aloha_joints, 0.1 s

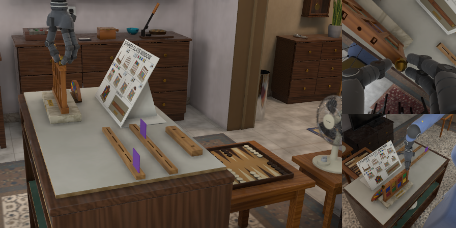R joints 132 36 -121 133 -65 21 -125, 556 -158 262, 0 0 -100, 61 -79 0, 27, tips 0 -25 177, 15 24 178, -15 24 178. Torso joints 686. Base. Camera 349 -1748 610, 36 87 -34, 93 -37 4
[2.295, 0.636, -2.111, 2.329, -1.135, 0.360, -2.186, 0.18, 0.000, -0.025, 0.177, 0.015, 0.024, 0.178, -0.015, 0.024, 0.178, 0.686, 0.000, 0.000, 0.000]

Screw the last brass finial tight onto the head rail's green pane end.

[2.305, 0.635, -2.121, 2.331, -1.125, 0.362, -2.582, 0.16, 0.000, -0.023, 0.177, 0.015, 0.022, 0.178, -0.015, 0.022, 0.178, 0.686, 0.000, 0.000, 0.000]
